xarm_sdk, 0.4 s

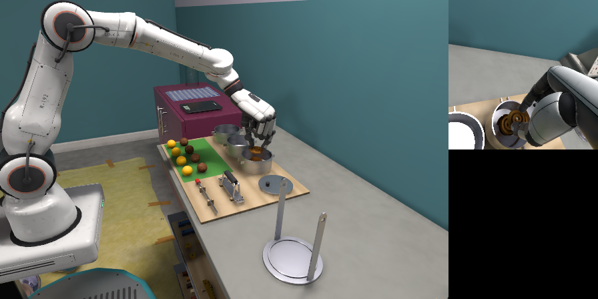R 718 73 104, 1 -1 -100, 78 -63 1, 11, tips 21 44 177, 22 89 179, 10 64 90, -14 61 80, -31 59 73. Base. Camera 348 -704 508, 27 85 -45, 95 -30 0
arm.set_servo_cartesian([717.5, 72.9, 104.1, 179.2, 0.0, 50.9])
arm.set_gripper_position(72)
arm.move_thumb(21.3, 43.6, 176.9)
arm.move_index(21.6, 88.9, 178.6)
arm.move_middle(9.7, 64.0, 89.7)
arm.move_ring(-14.1, 60.5, 80.1)
arm.move_little(-31.3, 59.0, 73.0)
base.move(0.0, 0.0, 0.0)

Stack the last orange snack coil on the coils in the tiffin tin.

arm.set_servo_cartesian([717.0, 72.7, 97.6, 179.0, 0.0, 50.8])
arm.set_gripper_position(0)
arm.move_thumb(21.3, 48.6, 175.9)
arm.move_index(22.6, 83.9, 177.6)
arm.move_middle(9.1, 62.8, 94.3)
arm.move_ring(-14.0, 59.5, 83.8)
arm.move_little(-30.1, 57.9, 76.5)
